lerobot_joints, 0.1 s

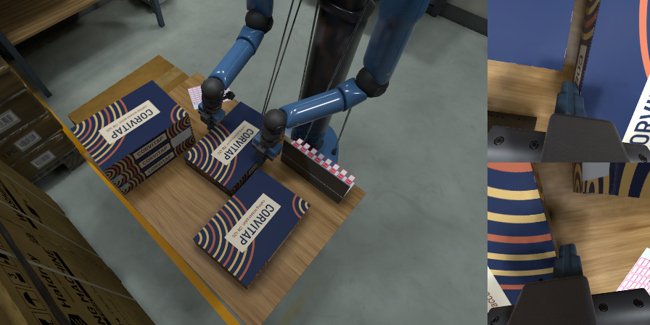R joints -14 -8 94 -8 -85 9, 383 -170 713, 5 -13 -99, 10 -99 13, 0. L joints -27 -12 97 -1 -74 32, 359 78 709, 16 -6 -98, 9 -99 8, 0. Torso joints 695. Base. Camera 807 444 1694, -35 -36 -86, -70 71 -1
{"right_j1.pos": -14.3, "right_j2.pos": -7.9, "right_j3.pos": 93.8, "right_j4.pos": -7.9, "right_j5.pos": -84.9, "right_j6.pos": 8.8, "right_grip.pos": 0, "left_j1.pos": -27.0, "left_j2.pos": -12.2, "left_j3.pos": 96.6, "left_j4.pos": -1.1, "left_j5.pos": -74.4, "left_j6.pos": 32.4, "left_grip.pos": 0, "t1.pos": 694.6, "forward.pos": 0.0, "left.pos": 0.0, "turn_left.pos": 0.0}

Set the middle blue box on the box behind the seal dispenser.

{"right_j1.pos": -13.0, "right_j2.pos": -7.9, "right_j3.pos": 93.4, "right_j4.pos": -4.3, "right_j5.pos": -83.8, "right_j6.pos": 7.3, "right_grip.pos": 0, "left_j1.pos": -27.8, "left_j2.pos": -11.6, "left_j3.pos": 96.0, "left_j4.pos": -1.2, "left_j5.pos": -74.5, "left_j6.pos": 33.3, "left_grip.pos": 0, "t1.pos": 694.6, "forward.pos": 0.1, "left.pos": 0.2, "turn_left.pos": 0.0}
